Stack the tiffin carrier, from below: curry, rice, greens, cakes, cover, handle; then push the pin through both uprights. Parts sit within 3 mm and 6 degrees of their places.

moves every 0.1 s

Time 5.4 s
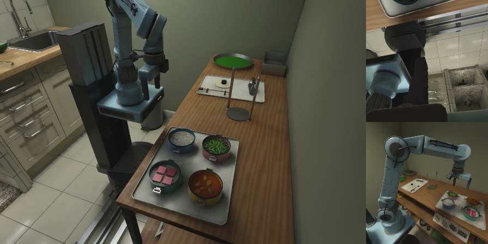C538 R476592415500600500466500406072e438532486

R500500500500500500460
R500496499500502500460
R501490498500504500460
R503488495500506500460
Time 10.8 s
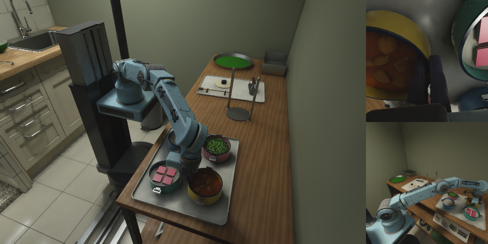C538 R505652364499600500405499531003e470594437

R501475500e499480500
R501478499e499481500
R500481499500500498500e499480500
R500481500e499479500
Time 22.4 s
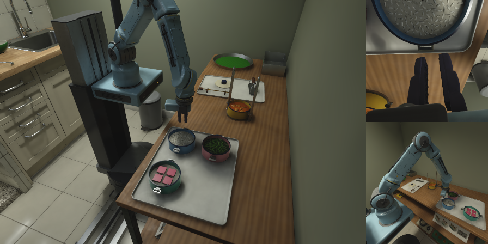C538 R498642430500600500401500515014e472525470

R462509479500513500500
R473510485500509500500
R483510491500506501500
R493507496
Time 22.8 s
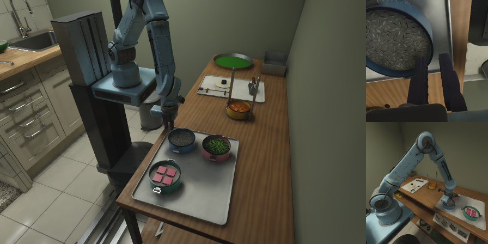C538 R485646423500600500405500530014e468527464

hold
hold
hold
R500505500
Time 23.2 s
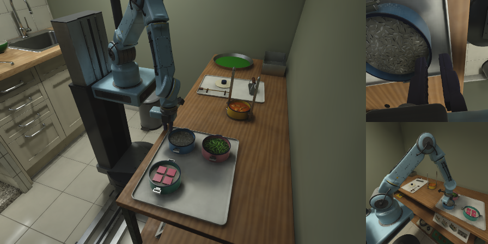C538 R485647423500600500405500530014e468528463

R500510500
R501515500
R501517501
R500516501
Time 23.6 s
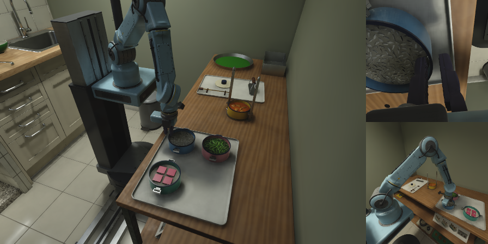C538 R485654423500600500405500530014e469532460

R500512500
R499506500
R498502501
hold
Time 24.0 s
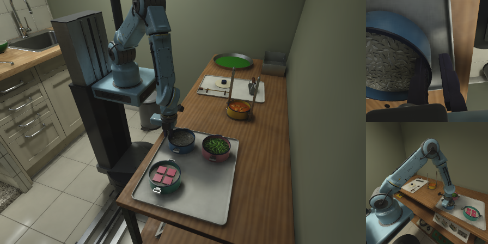C538 R485656423500600500405500530014e470534458

hold
R500500500500500500486
hold
hold
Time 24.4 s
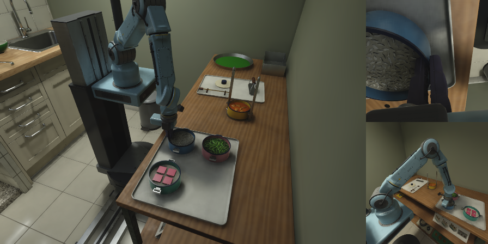C538 R485656423500600500405500530004e470534458

hold
hold
hold
hold
hold
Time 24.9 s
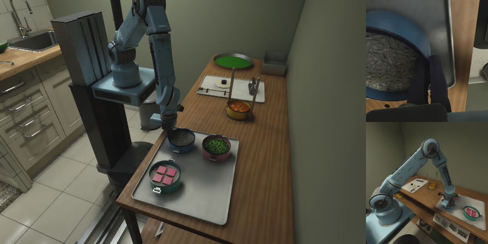C538 R485656423500600500405500530003e470534458

R500492500
R501484501500499500500
R509474505499496499500
R517465510499493499500
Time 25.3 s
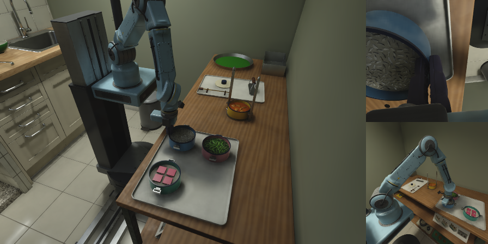C538 R485652424499600500404499529003e469530463

R525462515500490499500
R531462518500488499500
R534465519500487498500
R535466520500486498500
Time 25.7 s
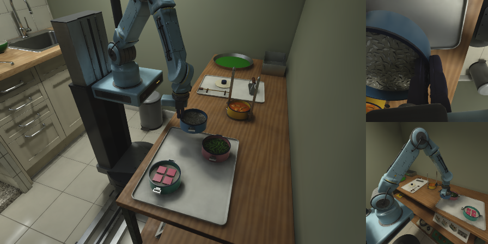C538 R499634432500600500401500510003e470521475

R535467521500486499500
R536468521500486499500
R537469522500486499500
R537469522500485498500
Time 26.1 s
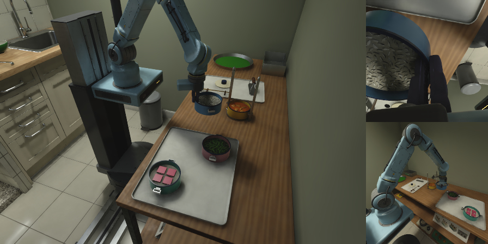C538 R515620441500600500401500488003e471516485

R537470522500485498500
R537471522500485499500
R539471523500485499500
R539471524500486498500
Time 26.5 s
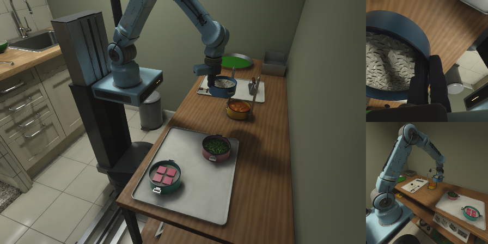C538 R531607451500600500406500466003e473515491

R539472524501486498500
R539474523501486499500
R540476524500486499500
R540477524500488499500
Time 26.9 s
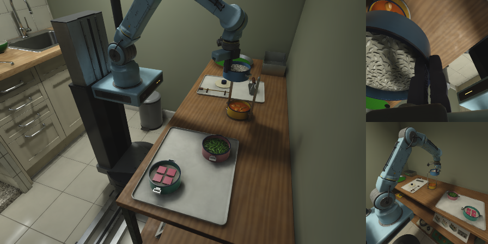C538 R548596462501600501416501446003e479518494

R536483522501490499500
R529490517501492499500
R518498511501495499500
R510503507500497499500
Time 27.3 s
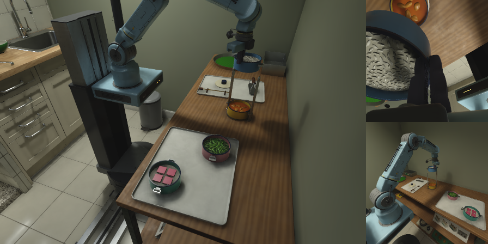C538 R561592470501600501423502436003e486523496

R504503502
R501500500501500499500
hold
R500498500501500499500
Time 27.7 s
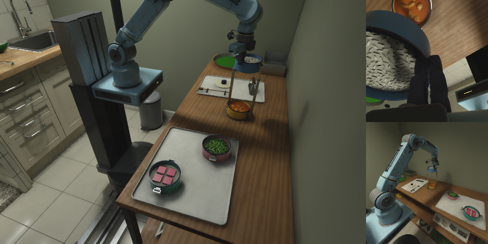C538 R562593470501600501424502436003e487524496

R500499500
R499504500
R499510500
R500516500
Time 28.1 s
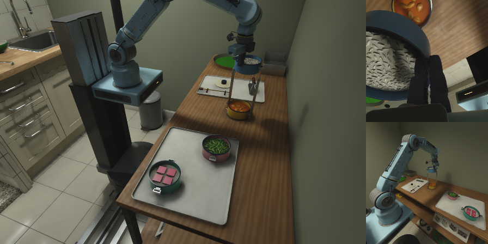C538 R562595470502600502424502435003e487524496

R500519500
R500517500500499499500
R500512500
R500505500
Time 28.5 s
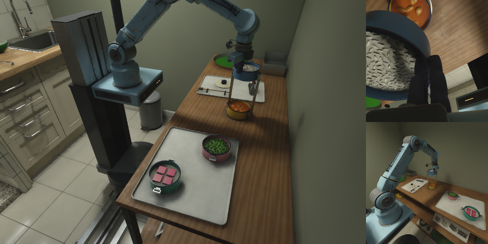C538 R562603470502600501424502435003e489526495

hold
hold
R500500500500500500500
R500502500500500501500
R500505501
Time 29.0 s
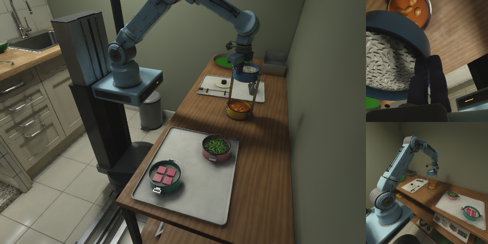C538 R562604470501600501424501435003e489526495

R500508501
R499512500
R500518500
R500527500
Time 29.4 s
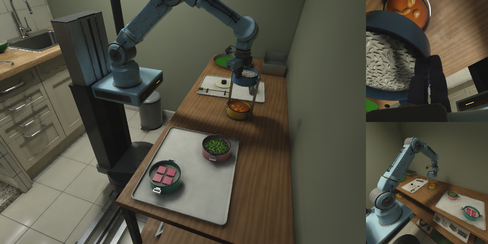C538 R562610470500600501424501435003e491528495

R500536501e509512492
R500541500e511516491
R499542500e513518493
R499541501e513518494
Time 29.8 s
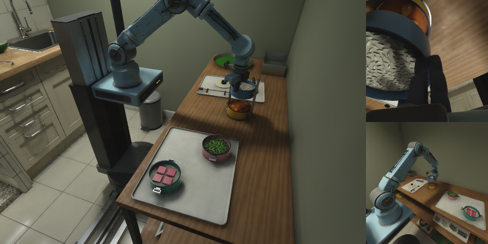C538 R562628470500600501424501435003e496535492

R500537501e513518494
R500528500e509514495
R500517500e506510496
R499510500e503506497
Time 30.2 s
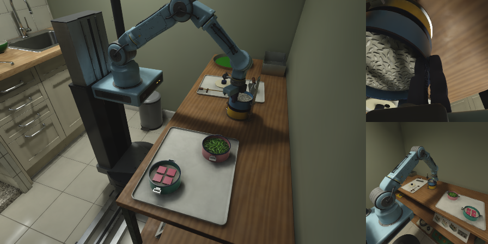C538 R562642470500600501424501435003e500542490

R499508500e502504496
R500504500e501502497
Re500500499
hold
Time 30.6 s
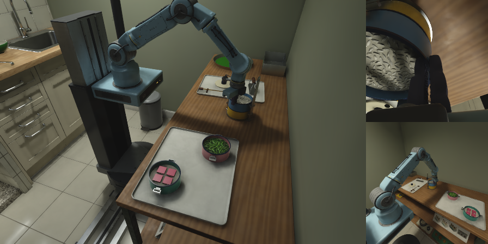C538 R562644470500600501424501435003e501543490

hold
R500500500500500500510
R500500500500500500508
hold
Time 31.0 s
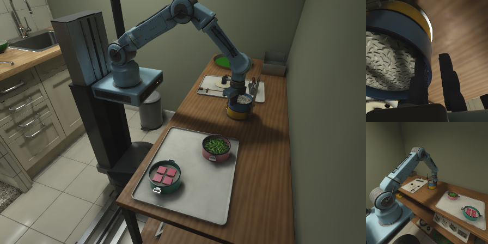C538 R562644470500600500424500435016e501543490

hold
hold
hold
R500493501
R501485501
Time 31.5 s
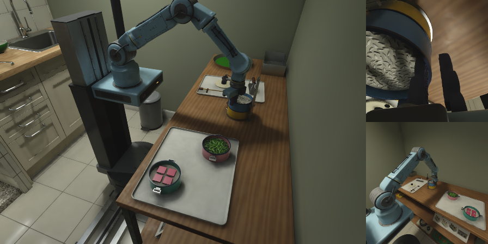C538 R562643470500600501424501435014e501542490

R499483499500501500500
R495485495500503500500
R487485484500508500500
R479484474500512500500
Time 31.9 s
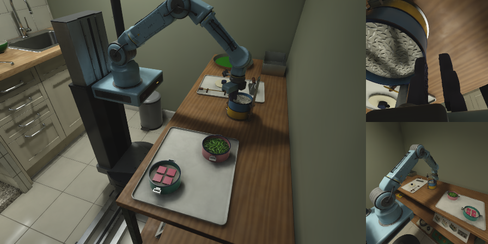C538 R560636467501600500421501439014e497538490

R473486465500515500500
R471490461500518500500
R472494461500519501500
R473498461500519501500
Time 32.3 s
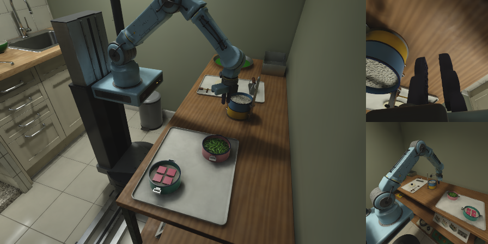C538 R547631451500600500408500462014e491533484

R474501462500519500500
R474502463500519500500
R474504462500519500500
R475507462500518500500
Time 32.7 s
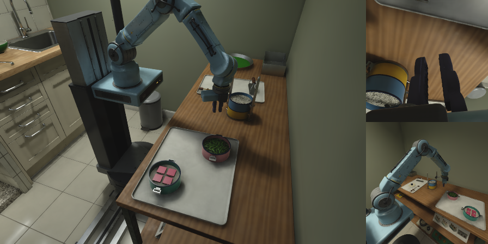C538 R536632434500600500400500490014e486533477

R474511461500518500500
R474515461500519501500e493511477
R476520464500518500500
R479525468500516500500
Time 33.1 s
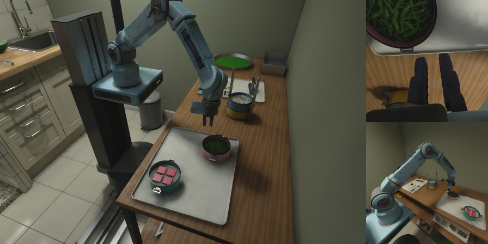C538 R525639417500600501402500518014e484538467

R487524480499512500500
R493520490499508500500
R498511497
hold
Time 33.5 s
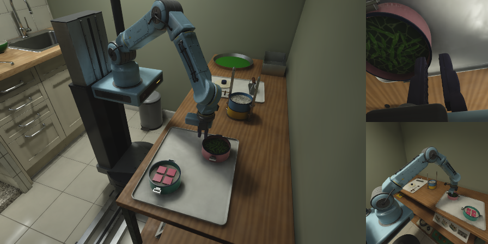C538 R521647411500600500405500531014e485544462

R500500501
hold
R500501500
R500505500
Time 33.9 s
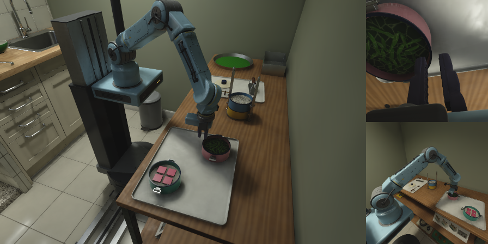C538 R521647411500600500405500531014e485544462

R500509500
R500514500
R500517500
R500516501
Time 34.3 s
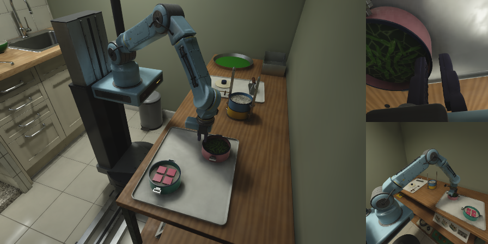C538 R521653411500600500405500531014e486547461

R500512501500499500500
R499506501
R498502500
hold
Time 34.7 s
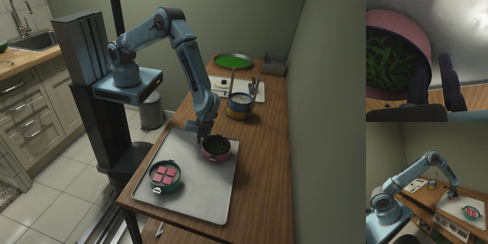C538 R520656412500600500405500530014e487549460

R499500500
R499500500500500500486
hold
R500500500
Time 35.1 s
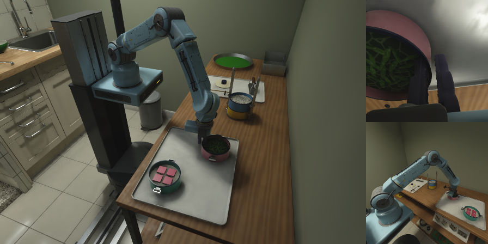C538 R520656412500600500405500530004e486549460

hold
hold
hold
hold
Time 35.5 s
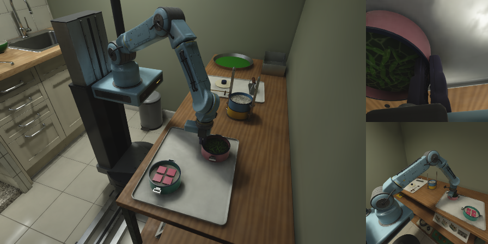C538 R520656412500600500405500530003e486549460

hold
R501492500500500500500
R501482500500499500500
R502468502500495500500
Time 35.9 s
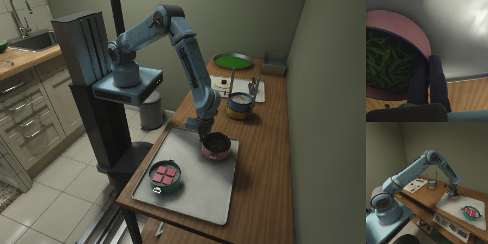C538 R520653412500600500404500529003e486547461

R503457504500492499500
R506450509500489499500
R509448513500486499500
R514448518499485499500
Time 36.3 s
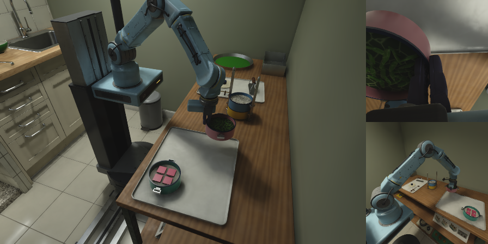C538 R523632416500600500401500513003e481535468

R516452521499485499500
R520455526500484499500
R522458529500484499500
R523462532500484499500
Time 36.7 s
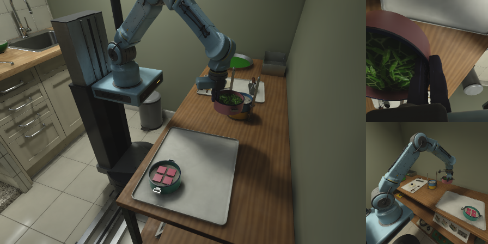C538 R532610428501600500401501486003e478525477

R525464534501483499500
R527467536501483499500
R528471538500484499500
R528475539500485499500
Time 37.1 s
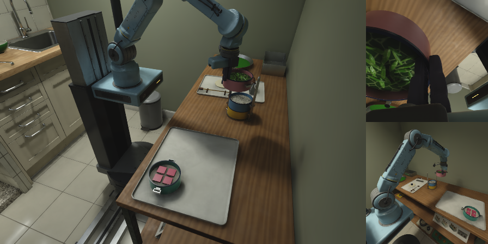C538 R544597445501600500408501461003e478521486

R530477541500485499500
R531482542500485499500
R530487542501486499500
R526494536501488499500
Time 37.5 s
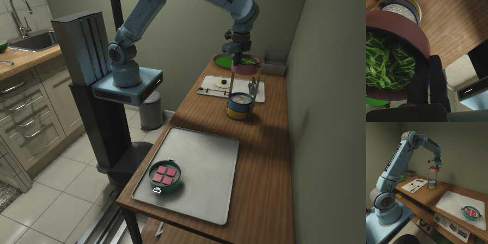C538 R557590463502600501419502442003e482521493

R521501529501491499500
R514507519501494499500
R506508509500497499500
R502504503
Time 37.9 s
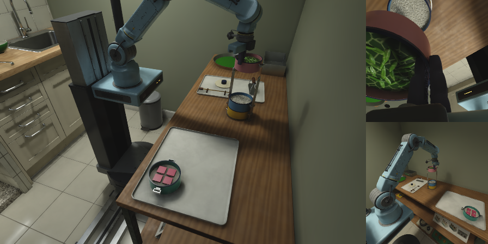C538 R562593470502600501424502436003e486523496

hold
hold
hold
R499504500501500500500
R499511500
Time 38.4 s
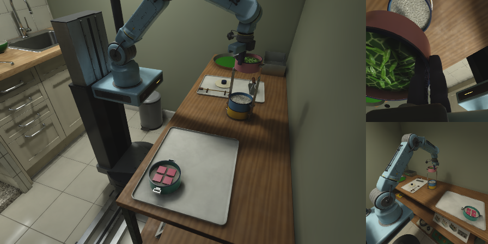C538 R562593470502600501424502436003e487523496

R499517499
R500520499500500500500
R500517500
R500513501501500501500
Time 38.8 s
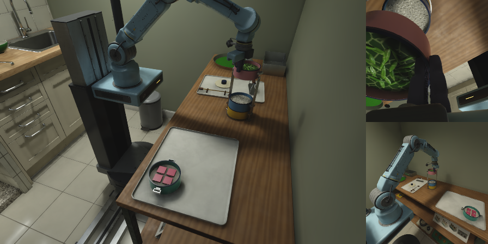C538 R562602470501600502424502436003e488525495

R499505500
hold
R500499500500500499500
hold
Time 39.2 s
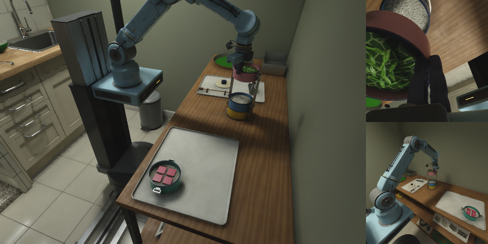C538 R562603470501600502424502436003e489526495

hold
R500500501500499500500
R500502501499499500500
R501505501
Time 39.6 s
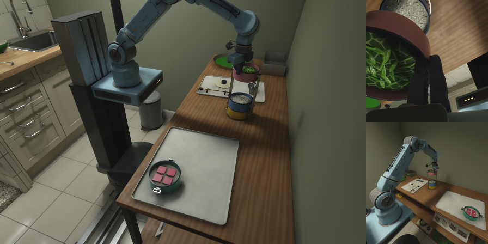C538 R562604470500600501424501435003e489526495

R500508500
R500513499
R500517500e503506494
R500526500e506509493
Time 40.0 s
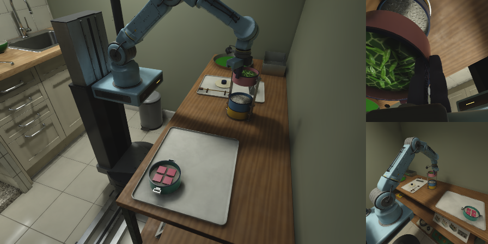C538 R562610470500600501424501435003e491528494

R499534500e509512494
R500538501e511514495
R500536501e511514495
R500526500e508511496
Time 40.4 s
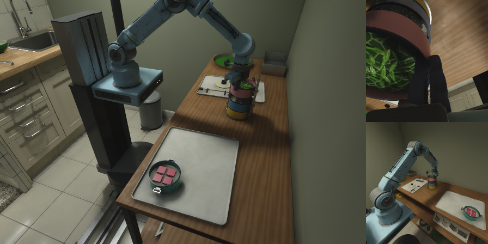C538 R562624470500600501424501435003e495534492

R500517500e506508497
R500511500e503505497
R499508501
R500504500
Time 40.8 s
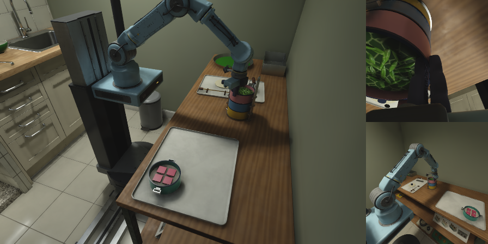C538 R562632470500600501424501435003e497537491

hold
hold
R500501500500500500510
R500501500500500500508
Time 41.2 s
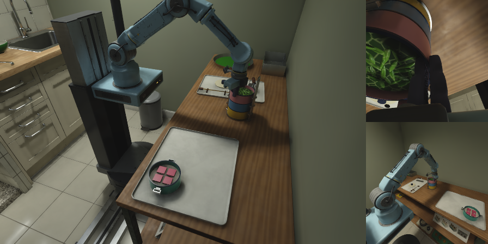C538 R562633470500600500424500435004e497537491

hold
R500500500
hold
hold
R500492501
